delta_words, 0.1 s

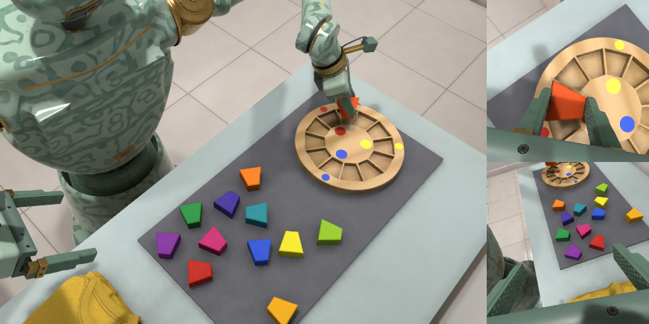R -256 588 283, 64 63 43, 59 -5 -80, 110. L 243 755 672, 48 88 -4, -8 0 -100, 43. Base. Camera 1600, 0 83 56, 100 0 0

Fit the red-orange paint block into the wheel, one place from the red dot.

R right 0 L right 2 down 1 away 1 close 8 B500500500
